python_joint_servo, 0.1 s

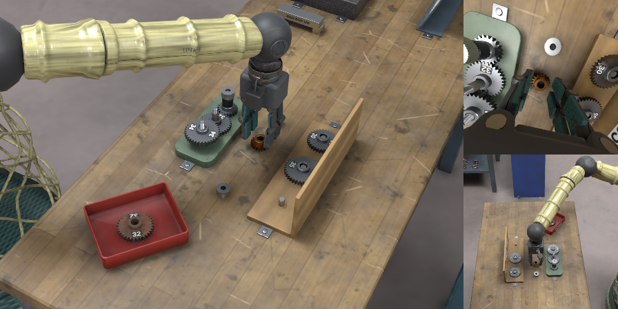R joints 113 4 63 72 -59 -76 -33, 836 149 42, 0 0 -100, 100 0 0, 38. Torso joints 516. Base. Camera 1271 -795 1042, -33 61 -72, 87 49 2
arm.servo_j([1.979, 0.077, 1.093, 1.249, -1.035, -1.320, -0.571])
arm.gripper.move(0.038)
torso.move(0.516)
base.move(0.000, 0.000, 0.000)

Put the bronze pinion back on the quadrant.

arm.servo_j([1.971, 0.077, 1.082, 1.258, -1.039, -1.301, -0.567])
base.move(0.000, 0.000, -0.001)
